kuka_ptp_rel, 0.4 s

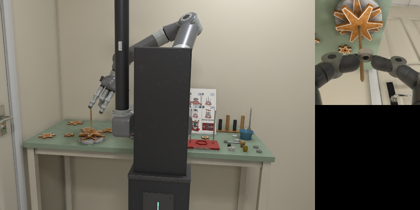R joints 26 47 82 127 -55 44 -114, 343 371 199, -12 40 -91, -99 -6 11, 14, tips 0 -22 158, 30 97 175, 0 15 160, -30 101 174. Torso joints 837. Base. Camera -1032 -82 491, 98 10 -19, 11 -99 2

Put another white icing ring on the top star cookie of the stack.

PTP_REL {A1 -6.77, A2 -1.26, A3 0.34, A4 -6.65, A5 1.47, A6 3.80, A7 1.41}
GRIP(0.0)
SET_index({index_x 0.0, index_y -1.7, index_z 0.9})
SET_ring({ring_x 0.0, ring_y -5.7, ring_z 1.1})
